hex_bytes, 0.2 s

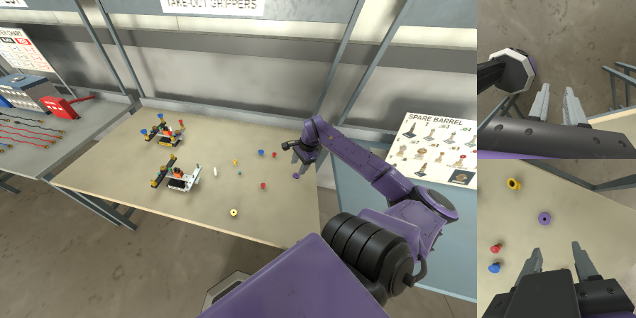R 264 549 443, 0 100 0, 27 0 -96, 54. L -522 448 -32, 0 100 0, -72 0 70, 26. Base. Head -30 48. Camera 669, 0 75 66, 100 0 0

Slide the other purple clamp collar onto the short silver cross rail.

8F47669D28008008006CF800800800800800800B91800800800800800
